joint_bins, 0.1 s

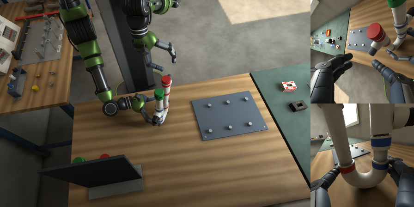R joints 3 9 40 87 -87 -36, 518 -31 51, 69 71 -11, 72 -70 -1, 96, tips 0 -54 145, 12 60 146, -12 59 146. L joints -44 1 121 -7 -106 107, 433 32 257, 47 50 -73, -13 -77 -62, 45, tips 0 31 146, 12 -30 147, -12 -31 147. Torso joints 775. Base. Camera 890 -160 810, -48 13 -87, 38 92 -7

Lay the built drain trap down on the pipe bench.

128 128 128 128 128 128 165 128 128 128 128 128 128 128 128 128 121 126 123 117 130 122 91 128 128 128 128 128 128 128 128 128 128 128 128 128
